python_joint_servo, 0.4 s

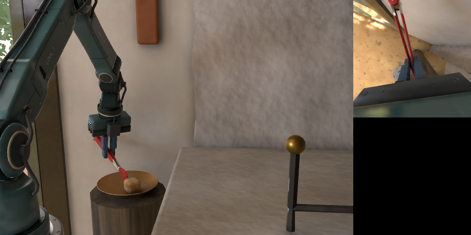R joints -40 47 91 -10 31 146, 397 391 861, 3 23 -97, 98 -17 -1, 11. Camera -135 -607 1243, 60 76 -24, 78 -62 -1
arm.servo_j([-0.696, 0.825, 1.592, -0.183, 0.542, 2.552])
arm.gripper.move(0.011)

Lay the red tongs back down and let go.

arm.servo_j([-0.667, 0.758, 1.571, -0.190, 0.650, 2.532])
arm.gripper.move(0.006)
